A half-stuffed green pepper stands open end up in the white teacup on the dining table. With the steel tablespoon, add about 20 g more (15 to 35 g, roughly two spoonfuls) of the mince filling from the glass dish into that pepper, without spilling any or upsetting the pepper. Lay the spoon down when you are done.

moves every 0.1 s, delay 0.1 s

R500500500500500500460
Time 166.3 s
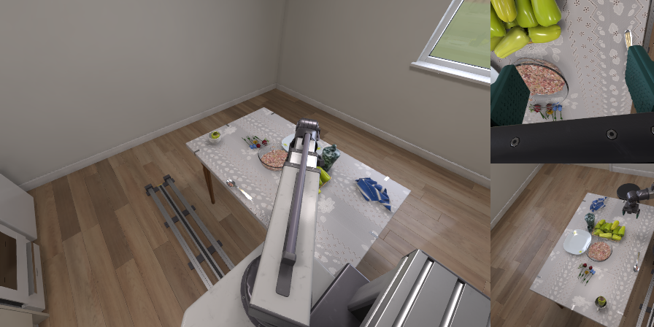C546 R555652393500600500423500436094e547603369

R498500501501502501460
R495500503502505502460
R489500506503511504460
R483499510505518506465
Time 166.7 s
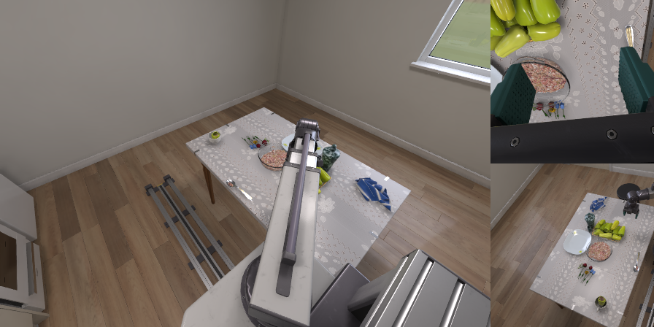C546 R552652394497600503417499445068e547603369

R476499513507524508500
R473497514507528511500
R470496515507529513500
R470495515506530514500
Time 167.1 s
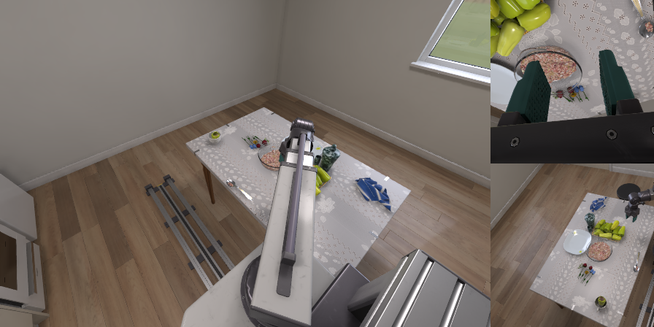C546 R541651400486598516403489478047e542603368

R470494514505531516500
R470493513503530517500
R470492513502530519500
R470491513501530519500
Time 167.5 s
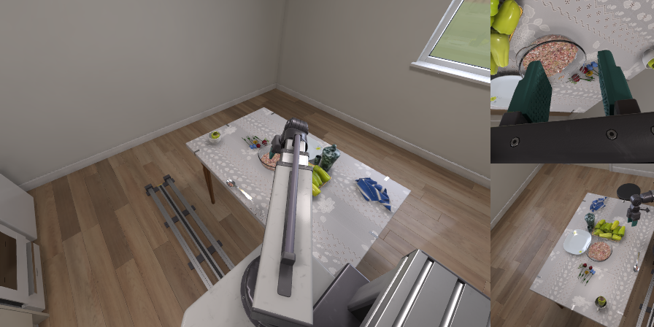C546 R530648405473592527407468518047e538603367

R471490512500530520500
R471489511499529521500
R472488510498528523500
R472487509496528524500
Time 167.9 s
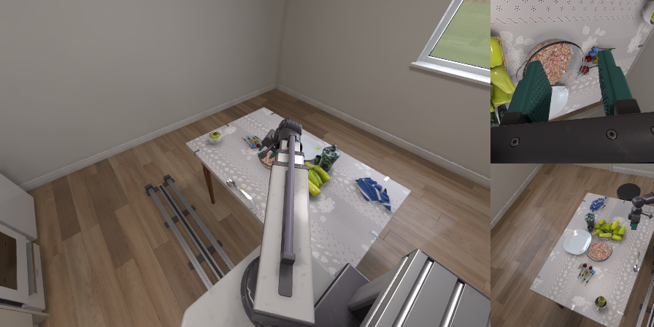C546 R520644409463585537429448547047e534603366

R473486508495528525500
R473485508494527525500
R474484508493526525500
R474484507492526526500
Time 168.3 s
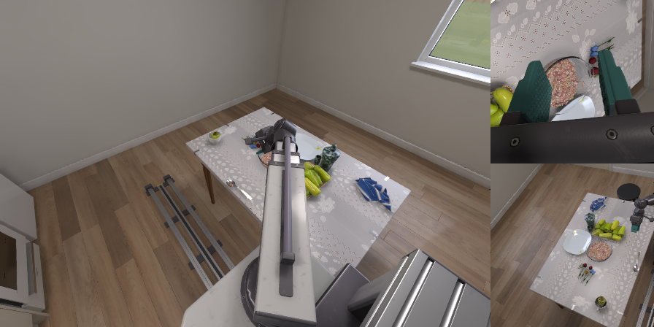C546 R508638413451573548477436573047e530603365

R475483506490525528500
R476484505490523528500
R478483505489523529500
R479483505488522529500
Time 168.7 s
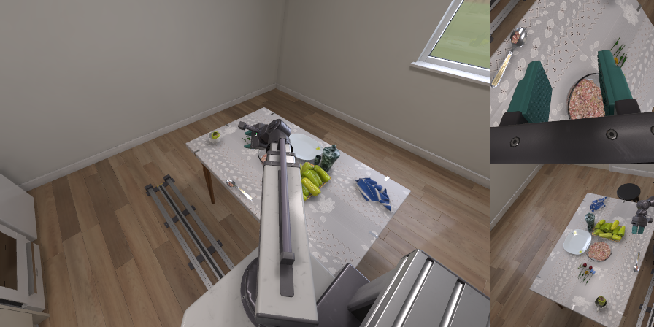C546 R499632415442560555525448582047e525603363

R480483504487520529500
R480483503487519529500
R482483503487518529500
R484484502487516527500
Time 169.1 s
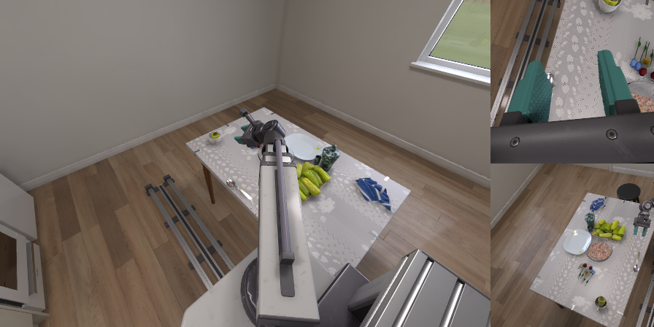C546 R492626416437547561560480578047e522603362

R488487502489513522500
R492491501493508515500
R495495500496504509500
hold
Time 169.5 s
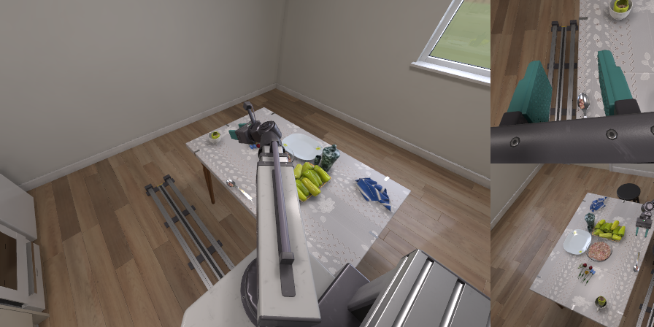C546 R489623416435541563569499572047e520603361

hold
hold
R500501500
R500504500
R500508500e500508499
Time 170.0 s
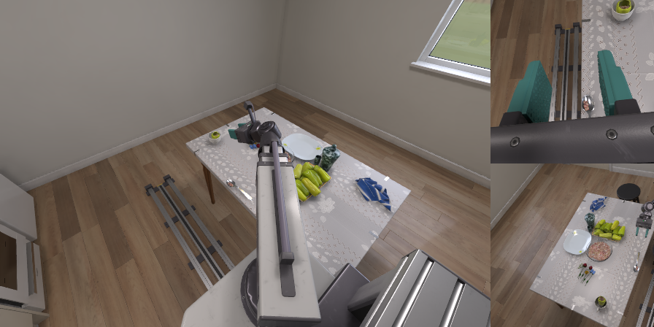C546 R489623416434541563569500572047e520603360

R500512500e500512500
R500516500e500516500
R500520500e500520500
R500524500e500523500
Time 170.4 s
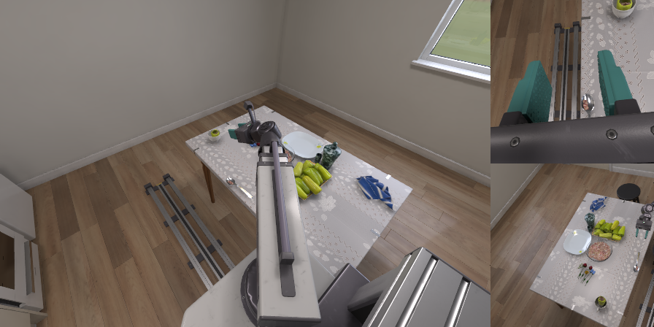C546 R489623416434541563569500572047e520602360

R500528500e499524500
R500531500e499525501
R500530500e499525501
R500529500e499524500
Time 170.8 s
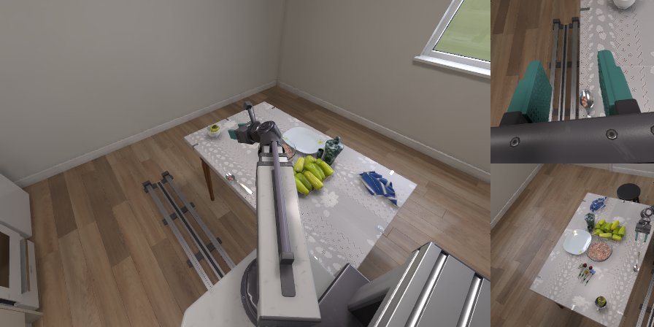C546 R489623416435542563569500572047e520603361

R500529500e500525500
R500528500e500525500
R500528500e500524500
R500528500e500524500
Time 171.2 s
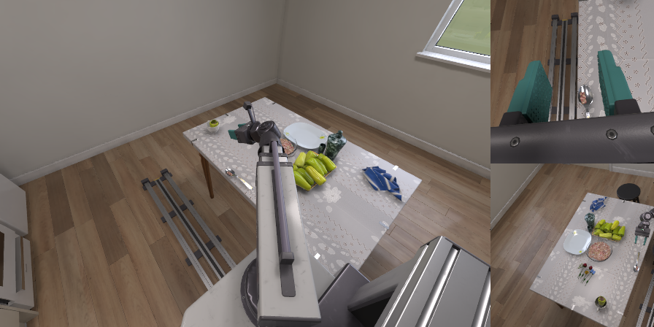C546 R489624416435542563569500572047e520603361

R500529500e500525500
R500529500e500525500
R500528500e500525500
R500528500e500525500
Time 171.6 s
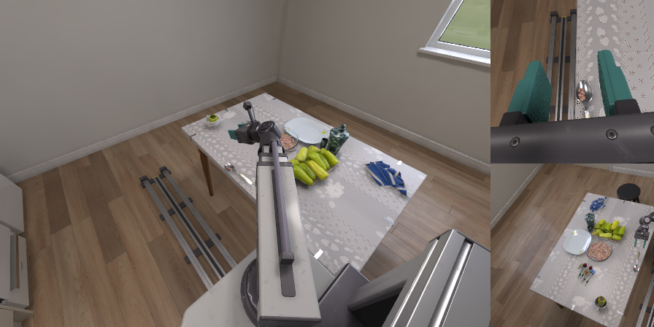C546 R489624416435543563569500572047e520602361

R500527500e500525499
R500527500e500524500
R500528500e500525500
R500528500e500524500
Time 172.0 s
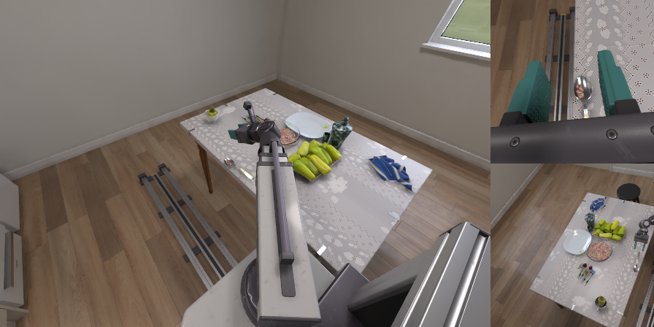C546 R489624416435542563569500572047e520603361

R500528500e500524500
R500527500e500524500
R500529500e500525500
R500528500e500524500
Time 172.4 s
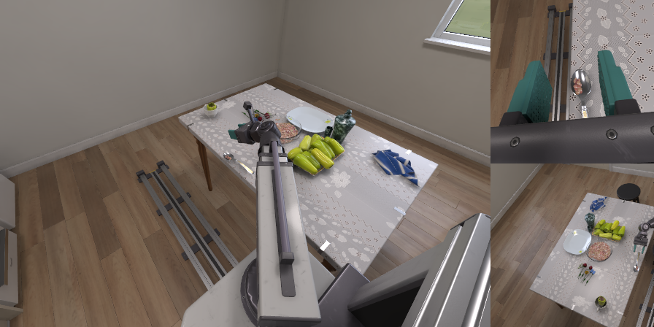C546 R489624416435542563569500572047e520603361

R500529500e500525500
R500528500e500525500
R500528500e500524500
R500528500e500524500
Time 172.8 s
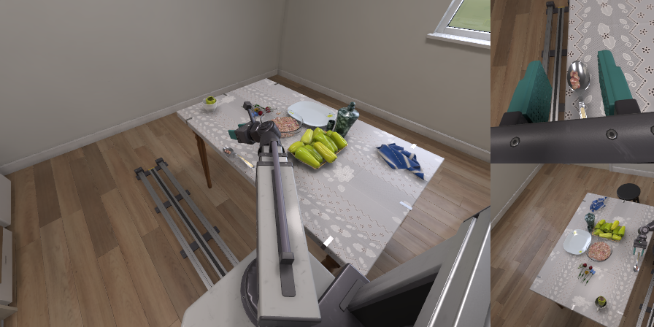C546 R489624416435542563569500572047e520602361

R500528500e500524500
R500528500e500524500
R500527500e500524499
R500526500e500525499
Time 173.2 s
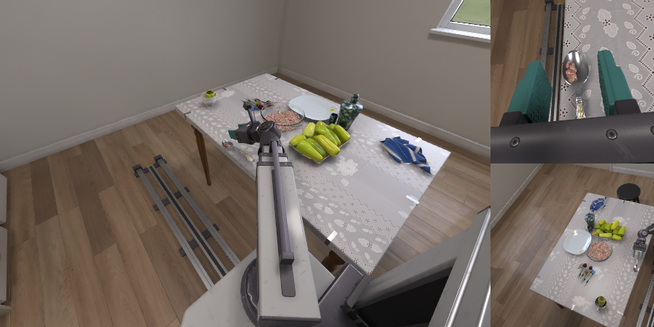C546 R489624416435542563569500572047e520603361

R501522500e501525499
R501518500e501521499
R500513500e500514499
R499507500e499508499
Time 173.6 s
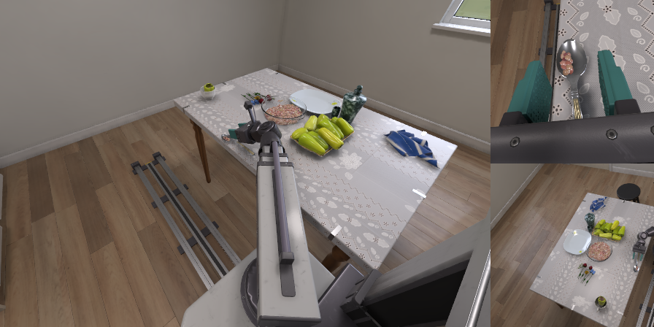C546 R489623416434541563569500572047e520603360

R500503500
hold
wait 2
R499503500499500499500
R498506501498500498500
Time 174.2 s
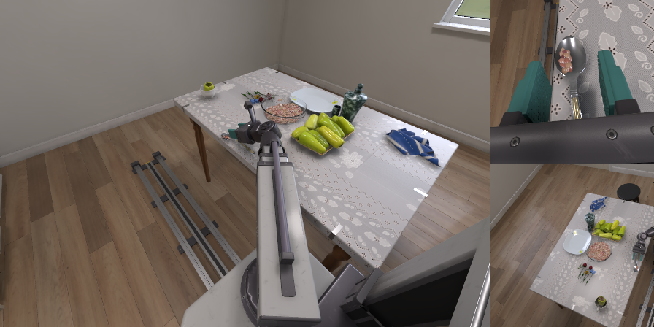C546 R489623416434541563569500572047e520603361

R496510501496499495500
R495513501494498494482
R495515501493498492500
R496516501493498492500
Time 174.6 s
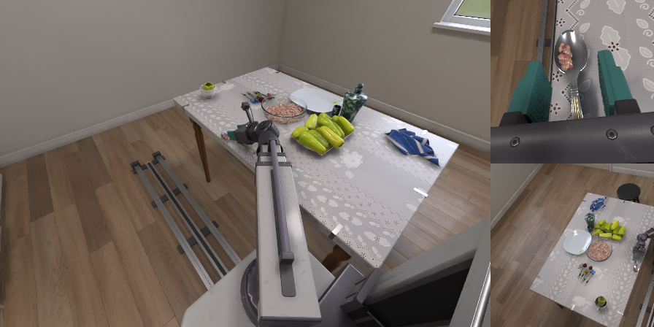C546 R487627417436549560568500573047e518603363

R497516500493498492500
R498515499493499493500
R499511500494500494500
R500508500496500496500
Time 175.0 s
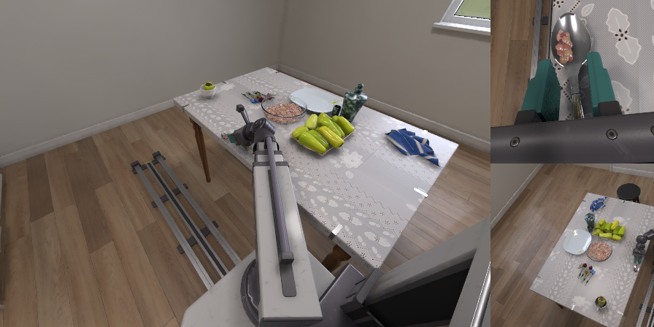C546 R486633417441561553567500574029e515603366

hold
hold
hold
R500500500500500499471
hold
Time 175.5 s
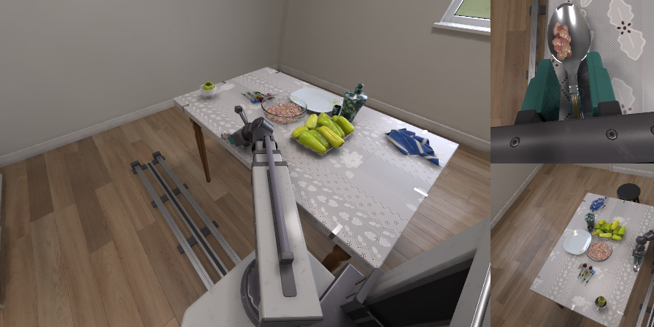C546 R486634417442563552567500574029e515603366

hold
hold
hold
hold
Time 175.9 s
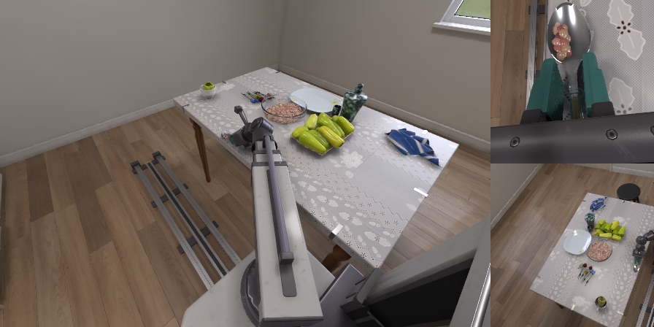C546 R486634417443563552567500574013e515603366

hold
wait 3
R500498500
R500492500e500492500
R500483500e500483500
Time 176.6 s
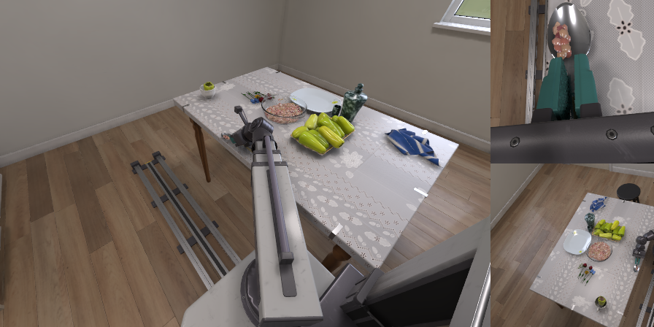C546 R486634417443563552567500574009e515603366

R500475500e501477499
R500469500e502475499
R500468500e502475498
R500470500e501476499
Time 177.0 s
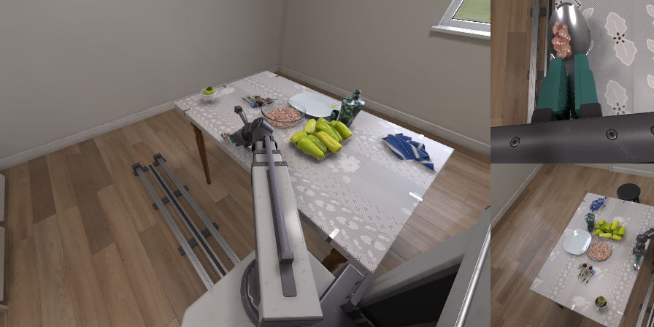C546 R486633417442562552567500574009e515602366

R500471500e501475499
R500473500e501476500
R500477500e500476501
R500484500e499482501
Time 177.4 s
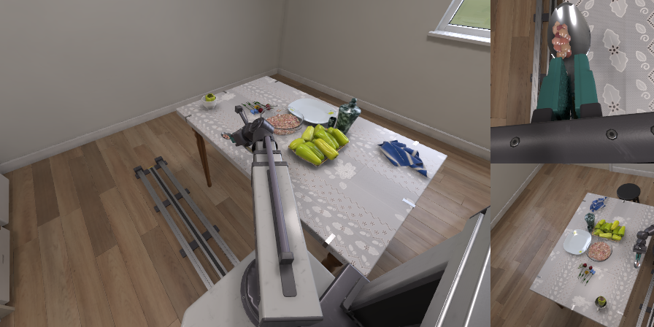C546 R486633417442562552567500574009e515602366

hold
hold
hold
B502500497
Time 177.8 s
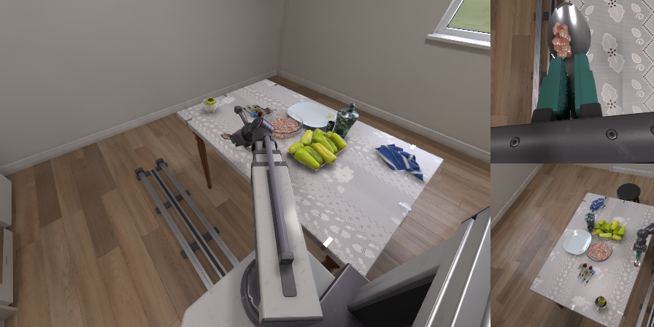C546 R486634417443564552567500574009e515603367

B507500488
B514500476
B522500462
B529501450
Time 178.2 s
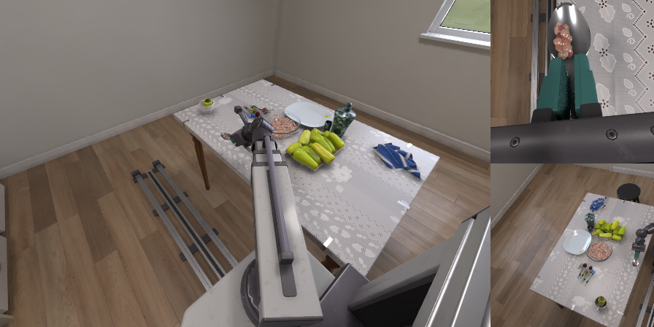C546 R486634417443563552567500574009e515603368

B535503440
B540505432
B543506427
B545509422
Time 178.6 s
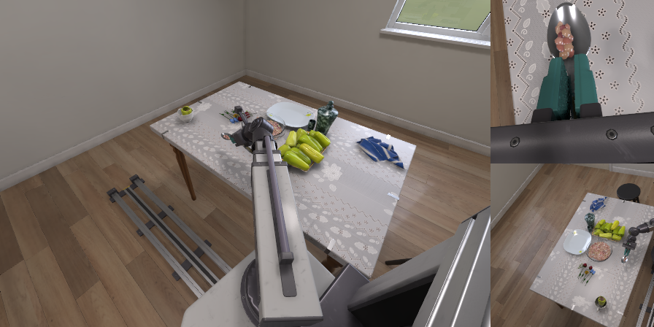C546 R486634417443563552567500574009e515603367

B545512421
B544515420
B541517424
B537517430
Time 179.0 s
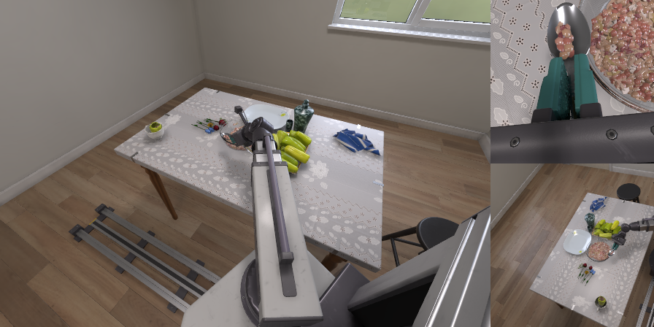C546 R486634417443564552567500574009e516603367

B532516438
B526515447
B520513458
B513510471
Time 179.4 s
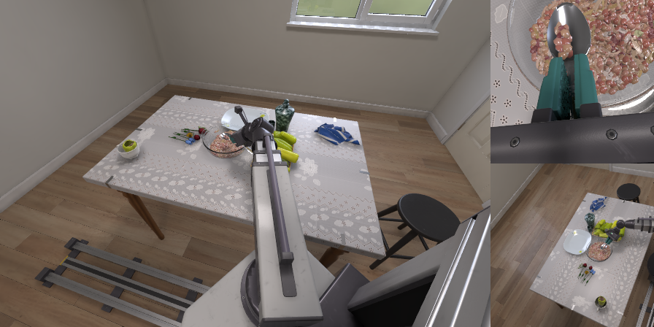C546 R486634417443563552567500574009e515603367

B507506484
hold
hold
hold
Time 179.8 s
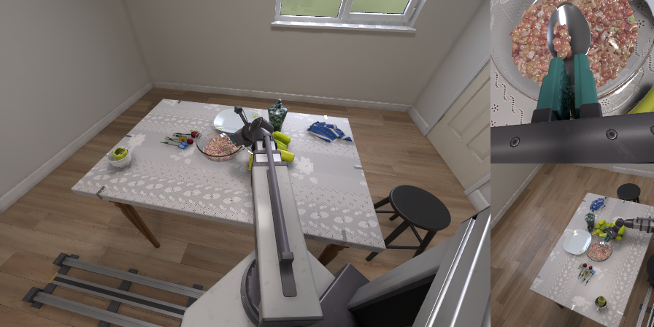C546 R486634417443563552567500574009e515603366

hold
hold
R500505501497501497500
R500512502494501493500
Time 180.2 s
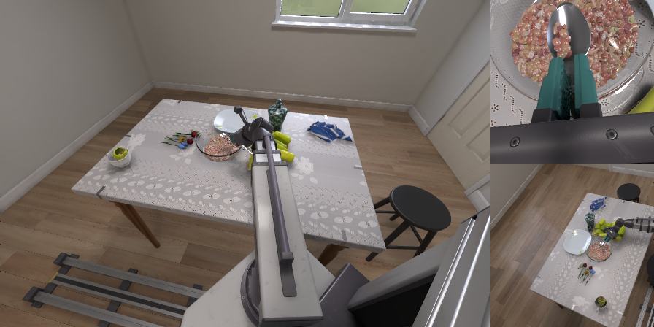C546 R486635417445566551567500574009e514603367

R499518503490502489500
R499521504488502487500
R498520505487502486500
R497518506488501487500
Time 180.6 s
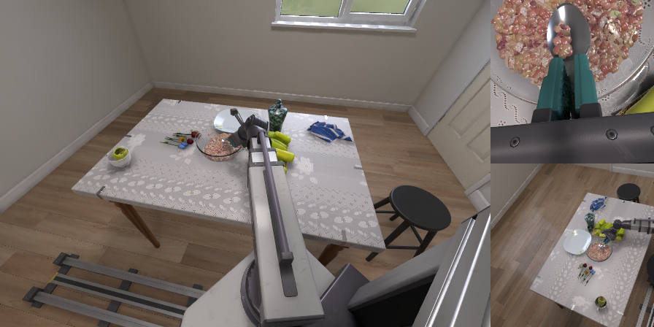C546 R486642418456579542569500573009e509603373

R496514507490501489500
R494510507492500491500
R492507507494500493500
R491505508495500495500
